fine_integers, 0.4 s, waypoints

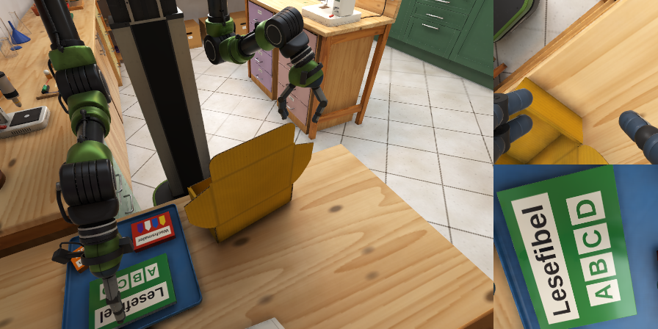R 659 -242 860, -3 -9 -100, -99 14 2, 126, tips 0 -75 145, 12 74 146, -12 74 147. L 444 311 974, 12 -12 -99, 68 73 -1, 70, tips 0 44 145, 12 -43 147, -12 -43 147. Base. Camera 994 -71 1407, -68 26 -69, 39 92 -5
65868,-24223,85953,20058,-23090,785,12610,0,-7545,14516,1152,7409,14606,-1151,7423,14661,44447,31074,97407,10959,27738,-1081,6959,0,4409,14534,1151,-4267,14699,-1152,-4253,14696,0,0,0

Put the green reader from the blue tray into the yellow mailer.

65694,-24590,80880,19744,-24292,-85,12610,0,-7670,14455,1152,7614,14504,-1152,7627,14559,44510,31088,97379,10962,27741,-1081,6942,0,4412,14530,1151,-4219,14677,-1151,-4287,14697,8,-10,-1
